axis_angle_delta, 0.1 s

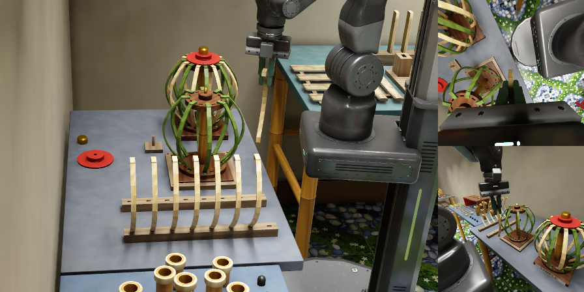R 291 33 1017, 0 1 -100, -98 18 0, 10. Base. Camera 410 1807 1742, 0 -89 -46, -100 -2 5

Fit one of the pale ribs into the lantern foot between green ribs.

position: 1.8 -2.1 -2.1; rotation: -0.02 -0.02 -1.00 24.0; gripper: 0.0
base: 0.0 0.0 0.0
